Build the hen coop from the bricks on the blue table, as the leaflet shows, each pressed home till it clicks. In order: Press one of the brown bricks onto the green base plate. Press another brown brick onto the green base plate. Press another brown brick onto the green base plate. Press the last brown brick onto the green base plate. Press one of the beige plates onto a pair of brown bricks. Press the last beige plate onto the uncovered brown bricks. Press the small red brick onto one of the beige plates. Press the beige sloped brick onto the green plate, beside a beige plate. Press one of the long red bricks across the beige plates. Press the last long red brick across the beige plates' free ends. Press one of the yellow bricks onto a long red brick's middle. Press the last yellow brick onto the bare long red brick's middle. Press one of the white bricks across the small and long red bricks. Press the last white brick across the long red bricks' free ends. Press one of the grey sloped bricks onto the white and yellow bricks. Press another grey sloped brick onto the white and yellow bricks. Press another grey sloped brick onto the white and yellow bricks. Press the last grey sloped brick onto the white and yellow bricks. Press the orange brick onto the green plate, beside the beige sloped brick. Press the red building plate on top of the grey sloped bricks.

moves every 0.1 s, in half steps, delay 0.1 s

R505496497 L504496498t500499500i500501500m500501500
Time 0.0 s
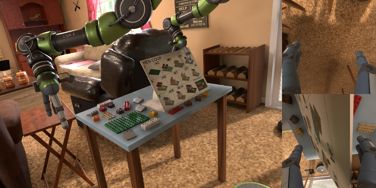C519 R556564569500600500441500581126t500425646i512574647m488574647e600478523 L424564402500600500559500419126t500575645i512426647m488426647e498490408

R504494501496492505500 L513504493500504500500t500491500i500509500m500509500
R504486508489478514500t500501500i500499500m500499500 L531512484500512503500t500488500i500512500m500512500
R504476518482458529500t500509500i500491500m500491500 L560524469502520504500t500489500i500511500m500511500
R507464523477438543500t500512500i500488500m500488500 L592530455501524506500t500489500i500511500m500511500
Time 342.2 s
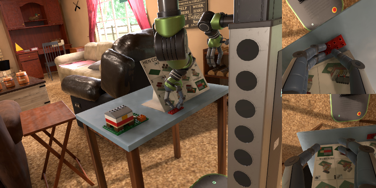C519 R596565530500600500424500435042t500470645i512530646m488529647e643506458 L532606497501600500401501490010t500513646i512486647m488486647e524520422

Lt500496500i500504500m500504500
Lt500495500i500504500m500504500
Lt500497501i500503501m500503501
L500502500i500504500m500504500
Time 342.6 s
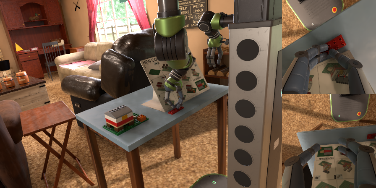C519 R596565530500600500424500435042t500470645i512530646m488529647e643506458 L532606497501600500401501490000t500507645i512490646m488490646e524520422

L500510500i500505500m500505500
L500518500t500493497i500505498m500505498
L499520499t500481489i500514493m500514493
L500516497t500473482i500521488m500521488
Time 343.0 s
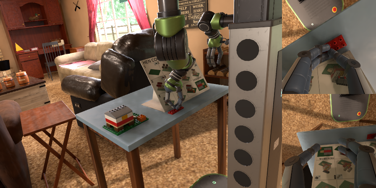C519 R596565529500600500424500435042t500470645i512530646m488529647e643506458 L532608497501600500401501490000t500503644i512495646m488495646e524520423

L495514493t500473481i500522488m500522488
L488512486
L482510475t500479485i500518490m500518490
L476508467
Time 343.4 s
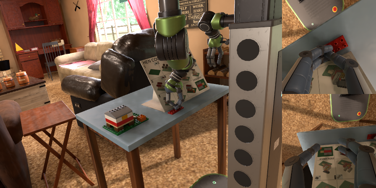C519 R596565530500600500424500435042t500470645i512530646m488529647e643506458 L532609496501600500401501490000t500496640i512501642m488501643e524520421

L471506454
L468506449
L465506443
L464506445
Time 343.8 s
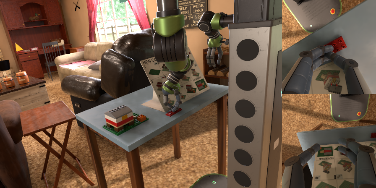C519 R596565530500600500424500435042t500470645i512530646m488529647e643506458 L527609490501600500401501490000t500496640i512501642m488501643e521520414

L465506449
L470506456
L479506464
L483506474
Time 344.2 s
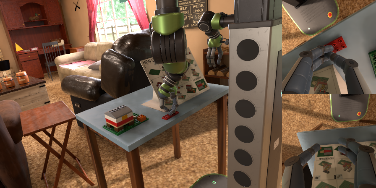C519 R596565529500600500424500435042t500470645i512530646m488529647e643506458 L522609482501600501401501490000t500496640i512501642m488501643e520519406

L491506483
hold
hold
hold
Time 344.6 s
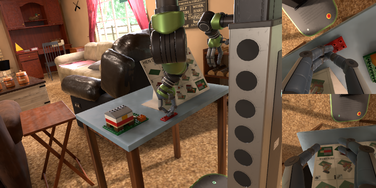C519 R596565530500600500424500435042t500470645i512530646m488529647e643506458 L521609480501600501401501490000t500496640i512501642m488501643e520519404

Rt500504500i500495500m500494499 L500498497
L500488500499500499500
Rt500504500m500495500 L500470500500498497500
Rt500504500i500496500m500496500 L496454499500492497500t500483488i500513493m500514492
Rt500504500i500496500m500496500 L481448485497472497500t500480486i500515492m500516491
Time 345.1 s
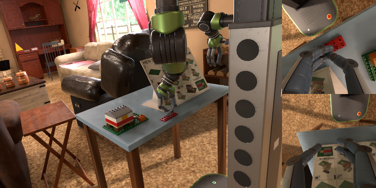C519 R595565529500600500424500435032t500475645i512525646m488523646e643506458 L520605480502600500401502488000t500496640i512501642m488501643e519518403

Rt500499500i500500501m500499500 L462452470496448496500
Rt500507498i500495499m500494499 L438462446493424496500
Rt500502500i500498500m500499500 L422470425493412496500
Rt500506499i500494499m500495499 L414480410491406498500t500480485
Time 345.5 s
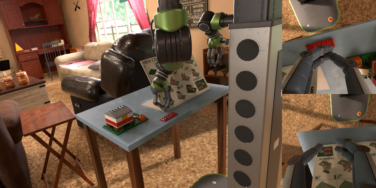C519 R596565529500600500424500435023t500479644i512521646m488519646e643506458 L511598472505600499412504452000t500496641i512501642m488500643e523517398

Rt500499501i500500501m500501500 L411488402492406500500
L411496396490406502500
Rt500498501m500502501 L409500392490408502500
Ri500501500 L410502388490410502500
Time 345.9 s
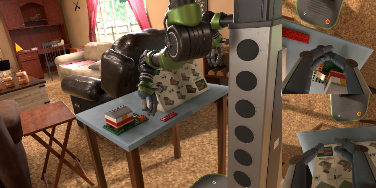C519 R595565529500600500424500435024t500479645i512520647m488520646e643506458 L496596454508600497452501412000t500496640i512501642m488500643e535516396

L412502386490414505500
L413502382490416505500
L416502379490418505500
L417500372492420506500
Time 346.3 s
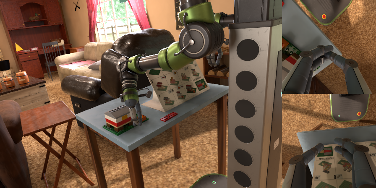C519 R596565529500600500424500435025t500479645i512521647m488520647e643506458 L481596435508600497501497400000t500496640i512501642m488500643e544517407

L421496367492422506500
L425492363493428507500
L430488360495434509500
L442482357498444509500
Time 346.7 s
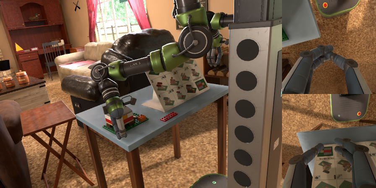C519 R595565529500600500424500435025t500479645i512521647m488520647e643506458 L468595412506600498544496410000t500496640i512501642m488500643e539519420

L453476359499452510500
L470476380502468510500
L483478409502480507500
L493484445500492506500
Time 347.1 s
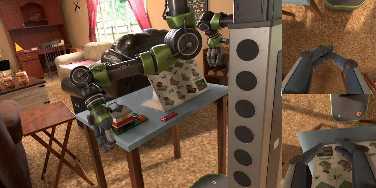C519 R595565529500600500424500435025t500479645i512521647m488520647e643506458 L461592390501600501564500423000t500496640i512501642m488500643e532520423

hold
hold
hold
hold
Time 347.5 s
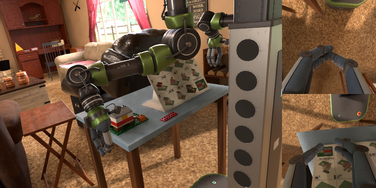C519 R595565529500600500424500435025t500479645i512521647m488520647e643506458 L461590387500600501565501424000t500496640i512501642m488500643e531520423

hold
L500502500
R500510500e500510500 L500510500e500510500
R500526500e500526500 L500526500e500526500
R500544500e500542500 L500544500e499542499
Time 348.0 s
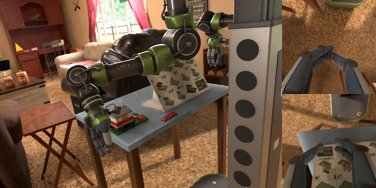C519 R595566529500600500424500435025t500479645i512521647m488520647e643507458 L461592387500600500564501424000t500496640i512501642m488500643e531521423

R500552500e500550500 L501552501e499550499
R501552501e500552500 L501550501e500552500
R501540501e500544500 L501538501e500544500
L501520499
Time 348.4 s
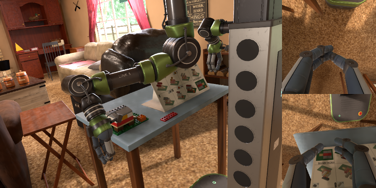C519 R595575529500600500424500435025t500479645i512521647m488520647e643516458 L461600387500600500565500424000t500496640i512501642m488500643e531530423

hold
R501500499
hold
hold
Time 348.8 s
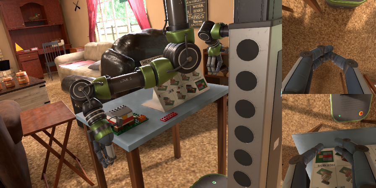C519 R595576529500600500424500435025t500479645i512521647m488520647e643517458 L461602387500600500564500424000t500496640i512501642m488500643e531531423

hold
Rt500499500i500501500m500501500
Rt500489504i500510503m500511503
Rt500471505i500528504m500528504
Rt500458502i500539502m500544501
Rt500461497i500538498m500542497
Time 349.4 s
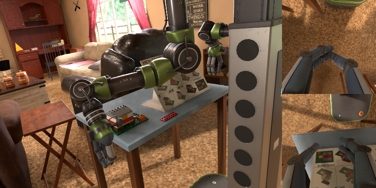C519 R595576529500600500424500435077t500452651i512545651m488546651e643517458 L461602387500600500564500424000t500496640i512501642m488500643e531531423

Rt500473495i500529495
Ri500516496
hold
Rm500502499
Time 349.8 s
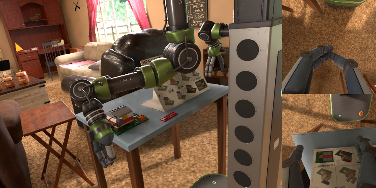C519 R595576529500600500424500435126t500426646i512573647m488573647e643517458 L461602387500600500564500424000t500496640i512501642m488500643e531531423

R496502496500498500500t500505500i500495500m500495500
R478506485500494500500t500511500i500488500m500489500
R458510469500486500500t500511500m500489500
R432514453500474500500t500510499i500490499m500490499
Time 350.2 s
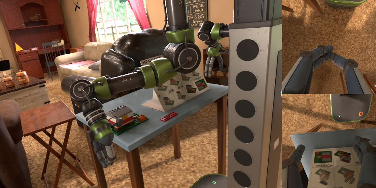C519 R592577527500600500426500433111t500435646i512563647m488563647e647517462 L461602387500600500564500424000t500496640i512501642m488500643e531531423

R413516439499462501500t500510499i500490499m500490499
R396516426499452501500t500511500i500489500m500489500
R386514420499444501500t500512500i500488500m500488500
R380512414499436501500t500512498i500488497m500488497
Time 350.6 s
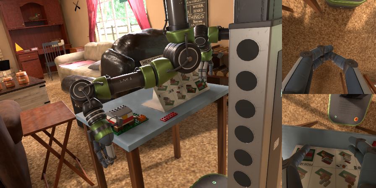C519 R576580516500600501446501416085t500448646i512550647m488550647e651521485 L461602387500600500564500424000t500496640i512501642m488500643e531531423

R377510412499430501500t500512494i500488493m500488493
R374510409499426501500t500513487i500487486m500487486
R374510409499422501500t500512486i500488487m500488487
R377514412497420500500t500511490i500490491m500490491
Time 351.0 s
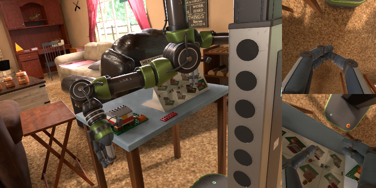C519 R554582501500600501486501401051t500465634i512533634m488533634e636527499 L461602387500600500564500424000t500496640i512501642m488500643e531531423

R379518416497416500500t500510496i500490497m500490497
R382526419499414501500t500510499i500494499m500494499
R384538423499414501500t500506500i500495500m500495500
R395560434499418501500t500502499i500498500
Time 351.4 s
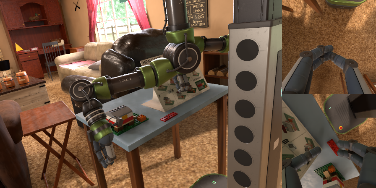C519 R534586486501600501535501407030t500476630i512524631m488524631e621530498 L461602387500600500564500424000t500496640i512501642m488500643e531531423

R410580447499426501500t500507496i500494498m500494498
R441588467499446501500t500502499i500499499m500499499
R467578483497468503500t500506498i500496499m500496499
R487552496497484503500t500498502i500500501m500500501
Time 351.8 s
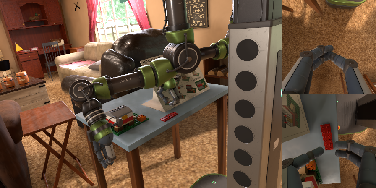C519 R522600479501600501566500425023t500481628i512521630m488521630e613531495 L461602387500600500564500424000t500496640i512501642m488500643e531531423

R497526500
R501508501499498501500
hold
hold
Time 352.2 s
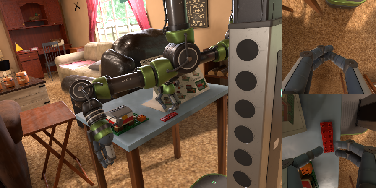C519 R521604479500600500568500426025t500479630i512520630m488520631e612531495 L461602387500600500564500424000t500496640i512501642m488500643e531531423

R502502504501502501500
R505508507
R505520507
R504528504500502500500
R501534501
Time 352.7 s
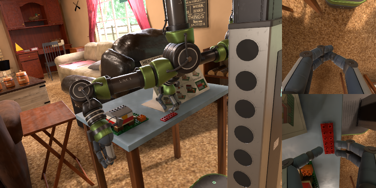C519 R521606480500600500567500426025t500479630i512520630m488520631e612531495 L461602387500600500564500424000t500496640i512501642m488500643e531531423

R503534500
R501528499
R501520499
hold
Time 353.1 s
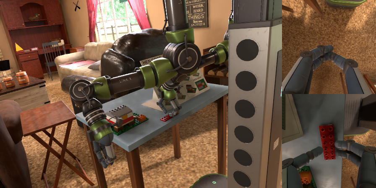C519 R522611480500600500566500425025t500479630i512520630m488520631e611531494 L461602387500600500564500424000t500496640i512501642m488500643e531531423

R501504501
hold
Rt500504500i500496500m500496500
Rt500505500i500495500m500495500
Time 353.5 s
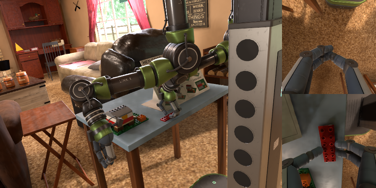C519 R521612480500600500567500425023t500479630i512520631m488520631e611531494 L461602387500600500564500424000t500496640i512501642m488500643e531531423

Rt500505500i500495500m500495500
Rt500505500i500495500m500495500
Rt500505500i500495500m500495500
Rt500501500i500499500m500499500
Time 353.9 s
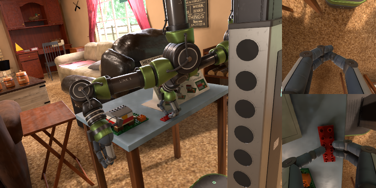C519 R521612480500600500566500425014t500484630i512515631m488515631e611531494 L461602387500600500564500424000t500496640i512501642m488500643e531531423

Rt500505497i500497498m500497498
Rt500508494i500495496m500494496
Rt500511493i500493496m500492496
Rt500507495i500495497m500495497
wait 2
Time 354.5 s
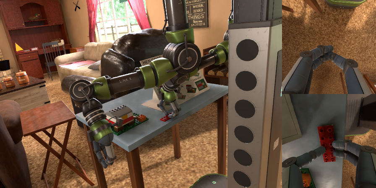C519 R521612480500600500567500425014t500484630i512515631m488515631e611531494 L461602387500600500564500424000t500496640i512501642m488500643e531531423

R501496499
R501490499
R501476499
R500458500
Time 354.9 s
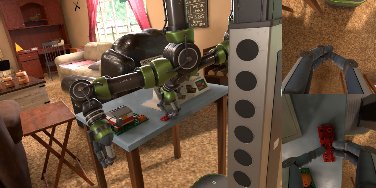C519 R521611480500600500566500425015t500484629i512515631m488515631e611531494 L461602387500600500564500424000t500496640i512501642m488500643e531531423

R494438500
R486426498
R462418495
R433416490
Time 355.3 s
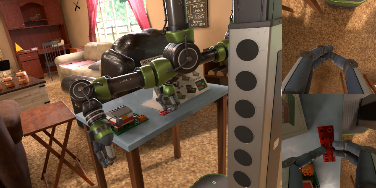C519 R520601479500600500567500425015t500484629i512515631m488515631e611531494 L461602387500600500564500424000t500496640i512501642m488500643e531531423

R409424487
R396436483
R387448483
R385458484501502501500
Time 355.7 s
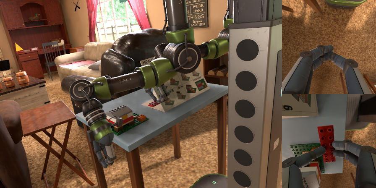C519 R504589477500600500567500425015t500484629i512515631m488515631e596531489 L461602387500600500564500424000t500496640i512501642m488500643e531531423

R382466484
R383474482
R386482482t500508496i500494497m500494497
R390490483t500509495m500493496
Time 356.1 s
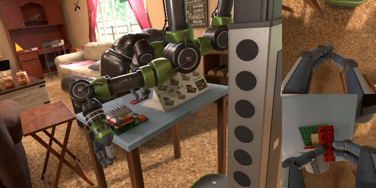C519 R483583474500600501566501425015t500484629i512515631m488515631e576525484 L461602387500600500564500424000t500496640i512501642m488500643e531531423

R399500486t500510494i500493496m500492496
R409510487
R433520490
R457524493500500503500
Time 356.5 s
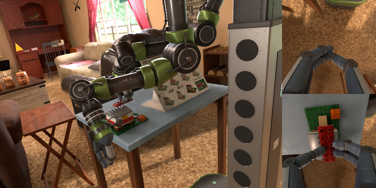C519 R466584472500600501566500425015t500484629i512515630m488515631e559517480 L461602387500600500564500424000t500496640i512501642m488500643e532531423

R481518497
hold
Rt500507496i500495497m500494497
R503500500
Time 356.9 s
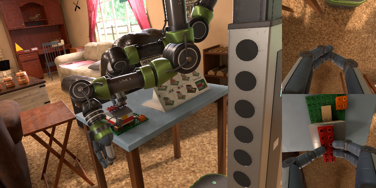C519 R461587471499600501566501425015t500484629i512515630m488515631e556515479 L461602387500600500564500424000t500496640i512501642m488500643e532531424

hold
hold
R503504500499500499500
R504508498
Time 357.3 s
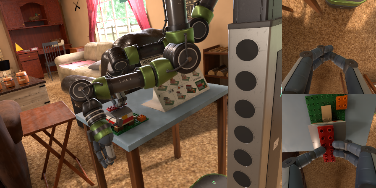C519 R461587471499600501566501425015t500484629i512515630m488515631e555515479 L461602387500600500564500424000t500496640i512501642m488500643e532531423

R506510500
R503508500499500499500
R501504499
hold
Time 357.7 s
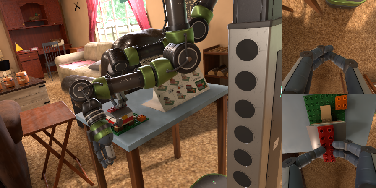C519 R462589471500600500566500425015t500484629i512515630m488515631e555514479 L461602387500600500564500424000t500496640i512501642m488500643e532531423

hold
R503500497
R506500500
hold
R506500503
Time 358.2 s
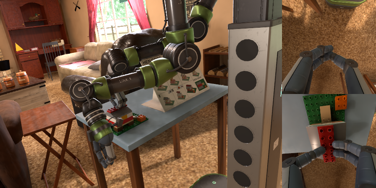C519 R462589471500600500566500425015t500484629i512515630m488515630e555514479 L461602387500600500564500424000t500496640i512501642m488500643e532531423

R502500504t500508496i500494498
Rt500509495i500494497m500493496
R499502501t500510495i500493497m500492496
R500502500
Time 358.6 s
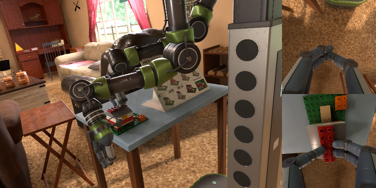C519 R462589471500600500566499425015t500484629i512515630m488515630e555514479 L461602387500600500564500424000t500496640i512501642m488500643e532531423

R504504498
R507510498
R508512500
R508512500
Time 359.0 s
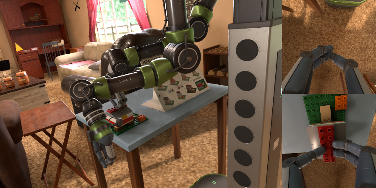C519 R462589471500600500566500425015t500484629i512515630m488515630e555514479 L461602387500600500564500424000t500496640i512501642m488500643e532531423

R508512500
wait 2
R511520500
R513528501
R517536502
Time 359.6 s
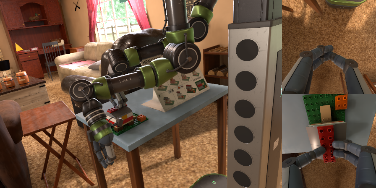C519 R462590471499600500566500425015t500484629i512515630m488515630e555514479 L461602387500600500564500424000t500496640i512501642m488500643e531531423

R520542502
R520540502
hold
hold
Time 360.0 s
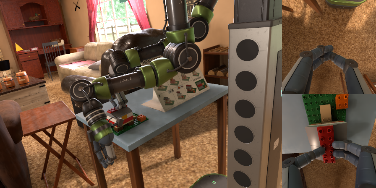C519 R462591471498600500566501425015t500483628i512515629m488515629e555514479 L461602387500600501564501424000t500496640i512501642m488500643e531531423

R520540502
R523544502
R523544502
hold
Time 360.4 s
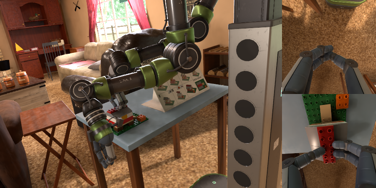C519 R462591471498600500566502425015t500483627i512515629m488515629e555514479 L461602387500600500564501424000t500496640i512501642m488500643e531531423

hold
R513522501500500497500 Lt500481486
R503504500500500500500t500508498i500495499m500494499 Lt500492493i500505496m500506496
R500502500t500503499i500498499m500498499 Lt500516502i500485502m500486502
R501502499t500499500i500501500m500501500 Lt500529505i500473504m500477504
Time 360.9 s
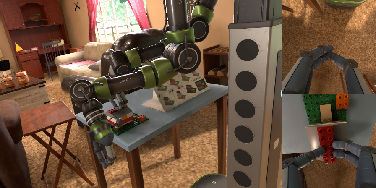C519 R462591471498600501566502425015t500483627i512515629m488516630e555515479 L461602387500600500564500424000t500497640i512500642m488500643e531531423

Rt500498499 Li500476504m500478503
Ri500501500m500501500 Lt500526505i500478504m500478503
Li500489501
R503498500
